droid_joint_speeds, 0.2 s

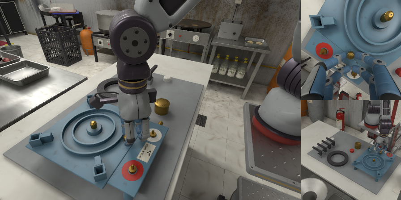R joints -37 26 109 0 44 84, 697 312 91, 0 0 -100, 68 -73 0, 17, tips 19 -17 146, 18 16 147, -18 9 144, -18 -8 144. Torso joints 400. Base. Camera 553 557 417, 31 -74 -59, -91 -41 4

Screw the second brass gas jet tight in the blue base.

[0.08, 0.03, -0.05, 0.03, 0.03, -2.18, 0.85, 0.000, 0.000, 0.000, 0.000, 0.000, 0.000, 0.000, 0.011, 0.005, 0.000, -0.011, 0.005, 0.000, 0.000, 0.000, 0.00]
